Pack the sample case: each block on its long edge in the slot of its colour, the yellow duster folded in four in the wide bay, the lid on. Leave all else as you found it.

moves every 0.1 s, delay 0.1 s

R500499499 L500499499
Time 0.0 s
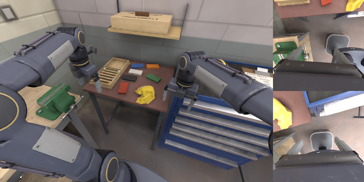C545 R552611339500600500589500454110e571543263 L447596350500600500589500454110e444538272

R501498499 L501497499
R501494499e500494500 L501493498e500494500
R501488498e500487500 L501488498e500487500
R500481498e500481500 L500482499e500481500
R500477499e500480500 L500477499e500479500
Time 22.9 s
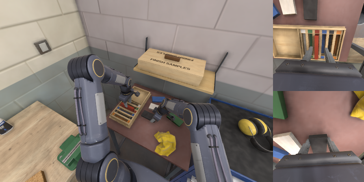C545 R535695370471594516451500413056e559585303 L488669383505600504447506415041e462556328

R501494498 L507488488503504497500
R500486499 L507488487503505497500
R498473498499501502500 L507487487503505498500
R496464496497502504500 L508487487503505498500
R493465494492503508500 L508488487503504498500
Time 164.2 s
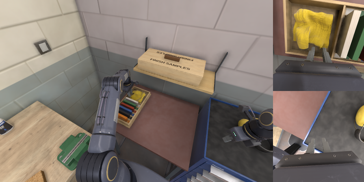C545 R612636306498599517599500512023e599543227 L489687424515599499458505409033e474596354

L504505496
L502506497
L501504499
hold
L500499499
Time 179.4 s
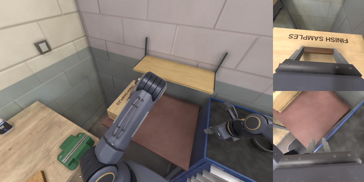C545 R593635317485591539593500537023e598542227 L491667402435568534547501588097e517573327

L499510499
L500509499
L500508499
L500506498
hold
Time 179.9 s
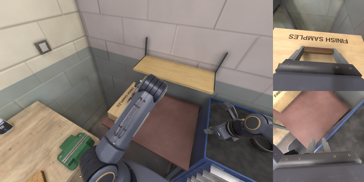C545 R593635317485591539593500537023e598542227 L491673403435568534547500588097e519577329

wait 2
L500503498
L499502498
L499500499
L499499499499500499514
hold
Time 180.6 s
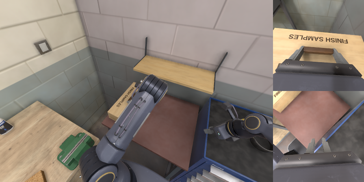C545 R593635318485591539593500537023e598543227 L491673403435567535547500588097e519577329

hold
hold
hold
L499499499
L499498499
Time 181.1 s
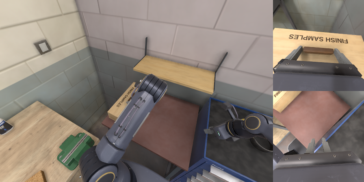C545 R593635317485591539593500537023e598542226 L491673403435568534547500588110e519576329

L499493499
L499486498
L499475495501500501500
L500466491e491477487
L501464481
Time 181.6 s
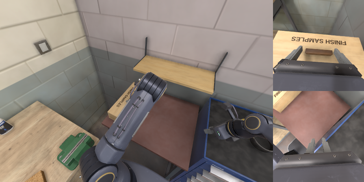C545 R593635317485591539593500537023e598542226 L491667402435568534547500588110e518572326

L501466473
L501469469
L501473470
L500479477
L500486485
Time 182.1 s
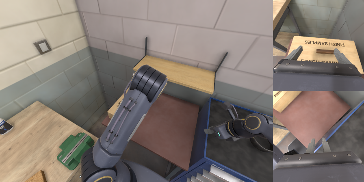C545 R593635317485591539593500537023e598542227 L492650389435567535547500588110e513557314

L500494493
hold
hold
hold
hold
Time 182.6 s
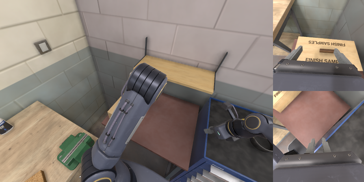C545 R593635318485591539593500537023e598542227 L492646385435567535547500588110e511554310

hold
hold
hold
hold
hold
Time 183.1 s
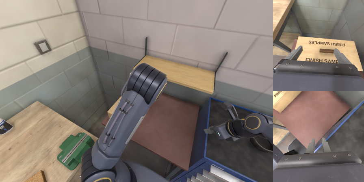C545 R593635318485591539593500537023e598542227 L492646385435567535547500588110e511554310

done
